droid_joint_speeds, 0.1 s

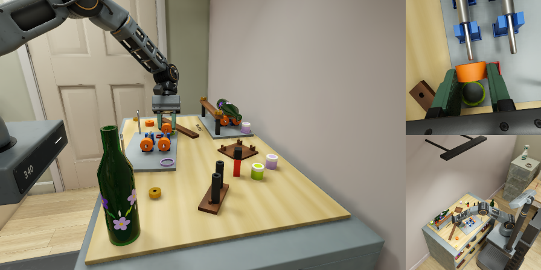R joints -35 54 80 -25 70 146, 490 210 57, -7 -52 -85, -99 14 -1, 35. Torso joints 411. Base. Camera 444 -528 317, 21 90 -37, 97 -22 1

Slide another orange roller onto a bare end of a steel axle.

[0.00, 0.04, -0.02, 0.00, -0.02, 0.01, 0.68, 0.000, 0.000, 0.000, 0.00]
